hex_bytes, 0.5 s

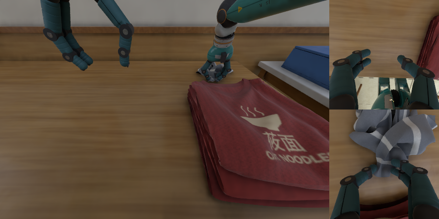R 227 229 483, 16 95 25, 99 -16 -2, 31, tips 0 -25 145, 12 23 147, -12 22 147. L -118 71 225, 1 100 8, 100 -1 0, 60, tips 0 39 146, 12 -38 147, -12 -38 147. Base. Head 0 42. Camera 1050, 0 67 74, 100 0 0

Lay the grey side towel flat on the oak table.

800800800800800800E7A8008507FD8007B97FF80079D801800800800800800800843800800800800800800800800800800800800800800
